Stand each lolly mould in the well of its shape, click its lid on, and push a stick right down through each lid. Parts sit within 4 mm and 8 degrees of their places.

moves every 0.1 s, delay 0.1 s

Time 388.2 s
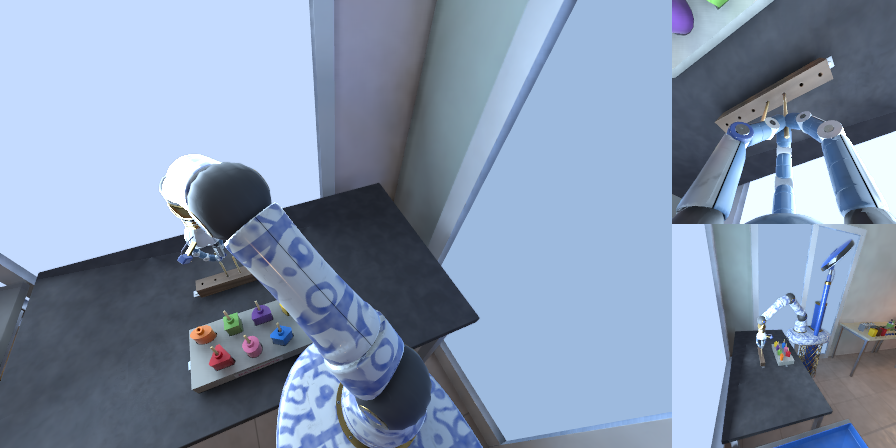C549 R420661365501600500422500562001t500495646i508504646m491505646e471560312

R498476461t500506497i492495496m508495496
R498481451500501500500t500507497i491495495m508495495
R498485446t500508496i490494494m509494494
R498487444500501499500i489494494m510494494
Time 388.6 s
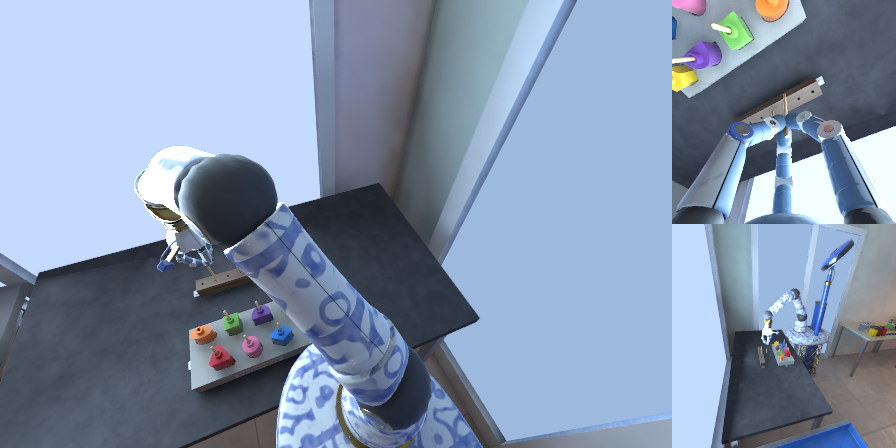C549 R419652350500600501422500563000t500495646i508504646m491505646e475553303

R498489446
R498492450
R499496459
R499499470t500506497i491495495m508496496
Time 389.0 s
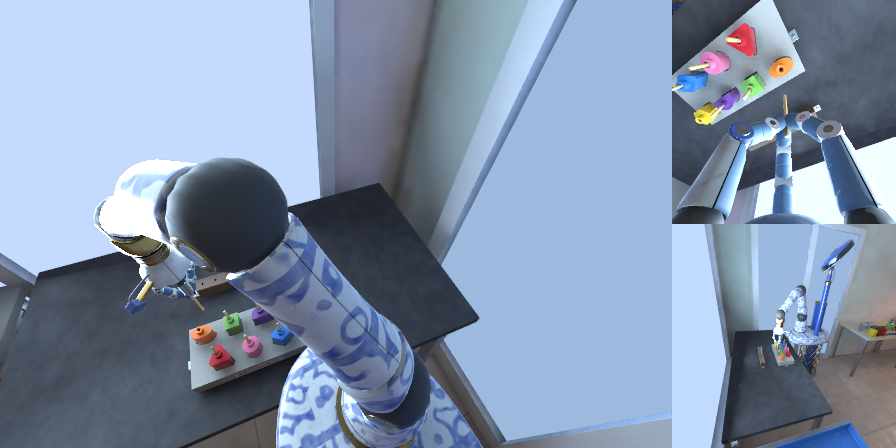C549 R418647324501600501423500563000t500495646i508504646m491505646e481545289

R499501482i492496495m507497496
Rt500505497
R500500499499500500500i492496496
hold
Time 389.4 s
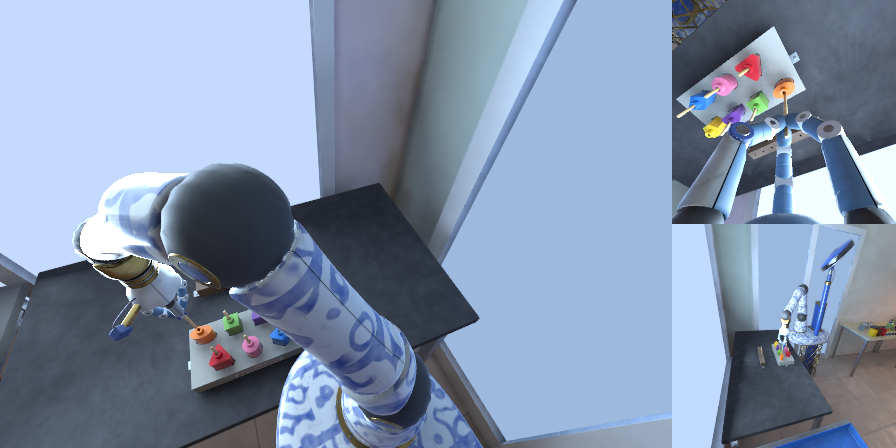C549 R417647317501600501423500563000t500495646i508504646m491505646e481544287

hold
R502502500
R503505500500500501500
R502509500
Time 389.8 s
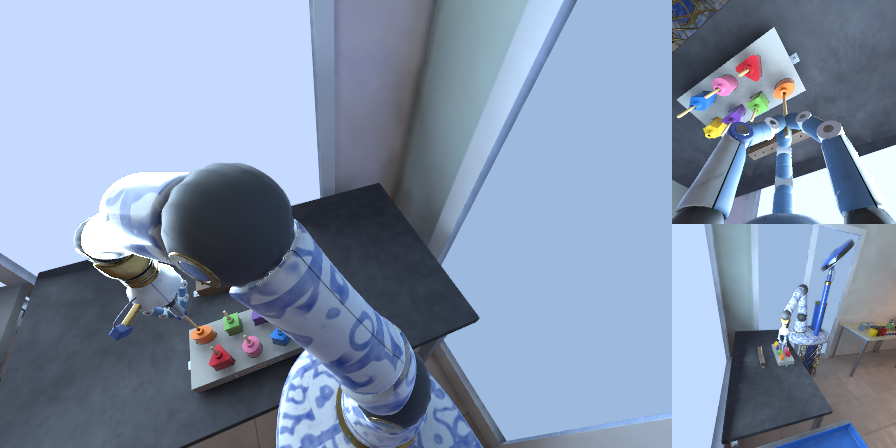C549 R418648317501600500423500564000t500495646i508504646m491505646e481544288

R501510500
R500507500
hold
hold
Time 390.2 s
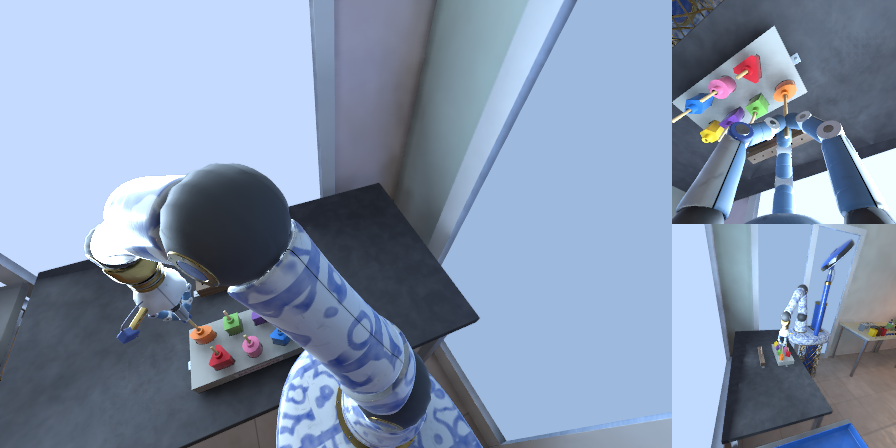C549 R418651317500600500423500564000t500495646i508504646m491505646e480545288

R500510500
R500521500
R500528500t500506497i491496494m508496496
R500531500i489495494
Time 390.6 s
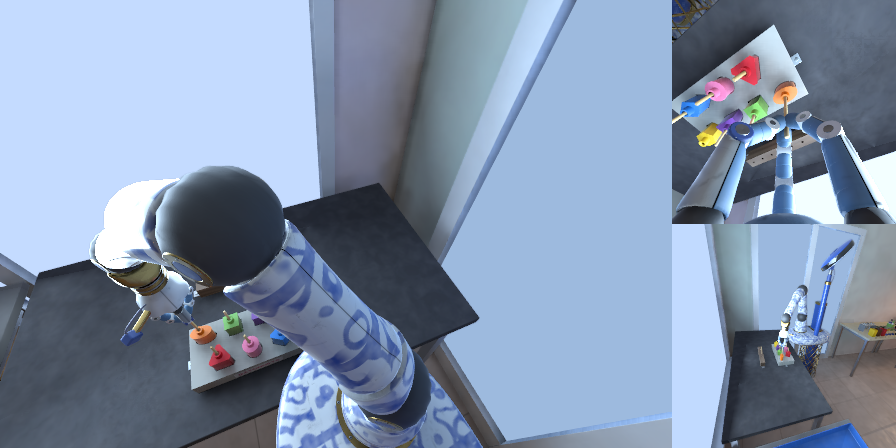C549 R418657317500600500423500564000t500495646i508504646m491505646e477547289

R500530500t500507496i489495493m510494494
R501527500i489495494
R501521500
R500514500m510495495
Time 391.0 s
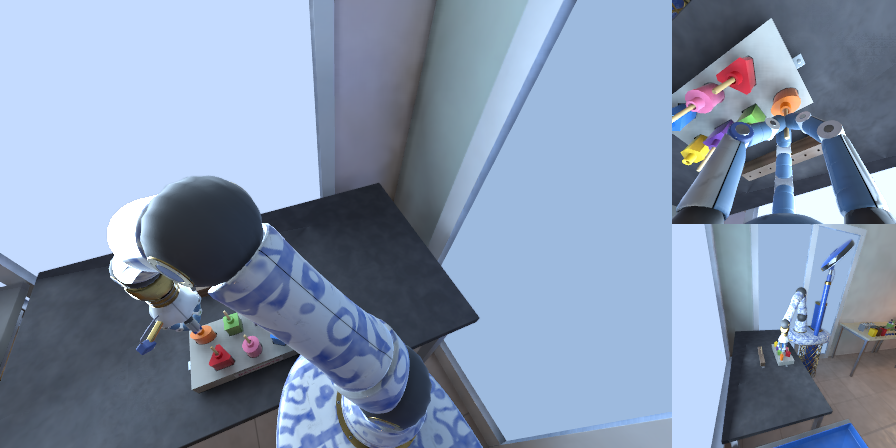C549 R418669317500600500423500563000t500495646i508504646m491505645e472551291

R500508500
hold
Ri493496496m507497496
Rt500506497i491495495m508496495
